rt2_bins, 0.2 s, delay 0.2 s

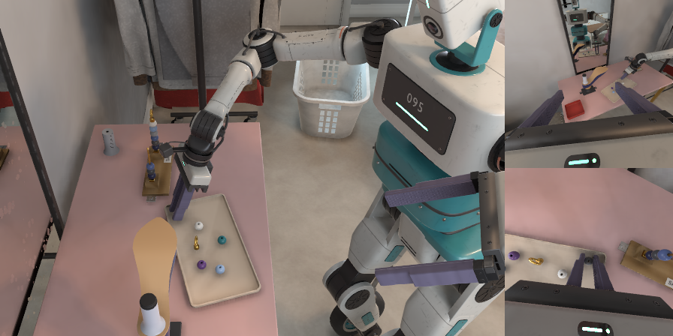R 569 -276 801, 35 -2 -94, -7 -100 0, 20. L 416 288 1227, 66 -57 -48, -63 -77 5, 128. Base. Camera 793 652 1774, -32 -68 -66, -91 41 1

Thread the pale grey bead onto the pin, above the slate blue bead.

0 128 127 152 128 128 128 255 128 128 128 128 128 128 0 128 128 128
